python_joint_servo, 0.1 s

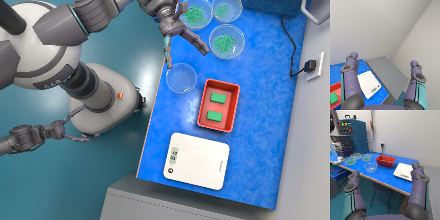R joints 129 30 21 143 -70 55 63, 260 -6 243, 33 94 -7, 94 -32 11, 83, tips 0 -50 96, 8 49 97, -8 49 97. L joints 134 94 101 131 75 62 -29, 305 301 475, 99 -8 -7, -5 -93 37, 83, tips 0 50 96, 8 -49 97, -8 -49 97. Torso joints 300. Camera 444 152 1056, -11 8 -99, 53 85 1
right.servo_j([2.260, 0.515, 0.362, 2.497, -1.216, 0.963, 1.105])
right.gripper.move(0.083)
right.move_thumb(0.000, -0.050, 0.096)
right.move_index(0.008, 0.049, 0.097)
right.move_middle(-0.008, 0.049, 0.097)
left.servo_j([2.332, 1.646, 1.768, 2.281, 1.305, 1.084, -0.514])
left.gripper.move(0.083)
left.move_thumb(0.000, 0.050, 0.096)
left.move_index(0.008, -0.049, 0.097)
left.move_middle(-0.008, -0.049, 0.097)
torso.move(0.300)

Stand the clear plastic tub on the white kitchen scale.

right.servo_j([2.259, 0.516, 0.364, 2.496, -1.215, 0.962, 1.104])
left.servo_j([2.316, 1.643, 1.786, 2.277, 1.307, 1.084, -0.514])
torso.move(0.274)
